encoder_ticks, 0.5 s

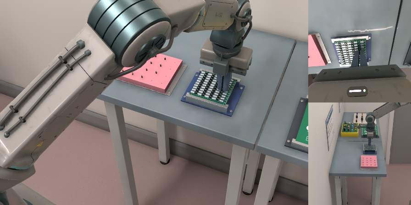R joints 32 50 26 80 -24 55 -9, 642 -169 843, 0 0 -100, 15 -99 0, 3. Torso joints 474. Camera -48 -481 1651, 52 40 -76, 56 -83 -5
2409,2621,2339,2963,1772,2668,1946,3,474

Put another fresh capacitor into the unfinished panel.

2409,2619,2340,2962,1773,2671,1945,18,474
